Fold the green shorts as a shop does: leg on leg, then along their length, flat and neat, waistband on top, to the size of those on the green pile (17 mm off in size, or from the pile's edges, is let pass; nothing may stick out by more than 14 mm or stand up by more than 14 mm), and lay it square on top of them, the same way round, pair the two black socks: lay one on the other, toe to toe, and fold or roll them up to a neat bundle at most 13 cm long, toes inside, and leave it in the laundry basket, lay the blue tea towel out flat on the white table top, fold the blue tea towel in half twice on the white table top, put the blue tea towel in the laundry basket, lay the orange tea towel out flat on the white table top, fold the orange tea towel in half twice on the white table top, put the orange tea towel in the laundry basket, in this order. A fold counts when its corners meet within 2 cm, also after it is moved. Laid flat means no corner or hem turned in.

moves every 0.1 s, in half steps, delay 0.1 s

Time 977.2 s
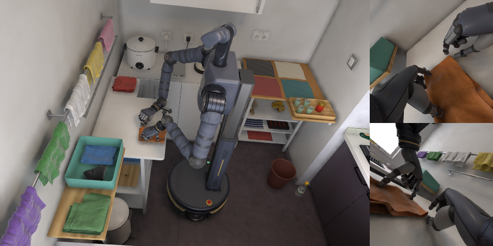C547 R455836556456567441460426446007t515531624i515563625m506543574r490540566l479539560e495760645 L468840530499600500600501500064t515507624i521399625m507457574r490460566l479460559e539797462

R499500498
Re507506504
R497498495
R495500495e511510505
R496500491e511512505
R498500493e509512505
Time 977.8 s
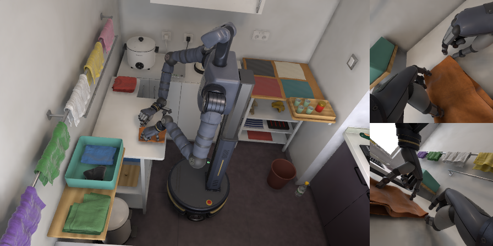C547 R454836555456567441460426446007t515531624i515563625m506543574r490540566l479539560e497761646 L468840530499600500600501500064t515507624i521399625m507457574r490460566l479460559e539797462

R498498493e508510502
R498500493e508510500
R498500491
R498500491
R498498491
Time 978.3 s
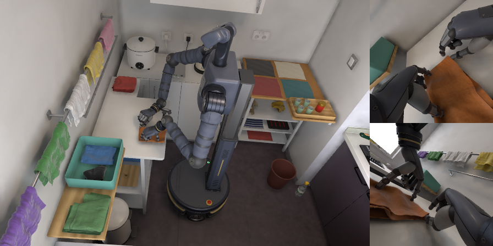C547 R454836553456567441460426446007t515531624i515563625m506543574r490540566l479539560e499764646 L468840530499600500600501500064t515507624i521399625m507457574r490460566l479460559e539797462

R498498491
R498500491
R498500491
R498498491
R498498491
